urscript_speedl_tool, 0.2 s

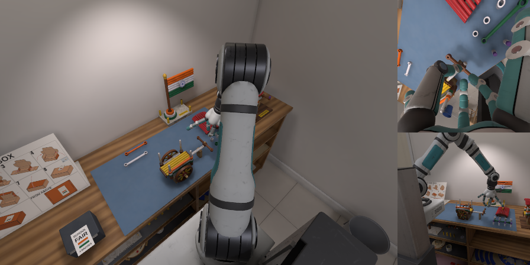R 60 724 662, -23 97 2, 43 12 -90, 21, tips 0 -19 146, 113 -36 129, 11 15 146, -11 15 146, -113 -37 129. Base. Camera 888, 0 74 67, 100 0 0

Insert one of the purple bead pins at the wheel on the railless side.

speedl(in_tool([0.237, 0.010, 0.006, 0.09, -0.23, 0.21]), a=5)
rq_move(220)
set_thumb([0.000, 0.000, 0.000])
set_index([0.000, 0.000, 0.000])
set_middle([0.000, 0.000, 0.000])
set_ring([0.000, 0.000, 0.000])
set_little([0.000, 0.000, 0.000])
set_base([0.000, 0.000, 0.00])
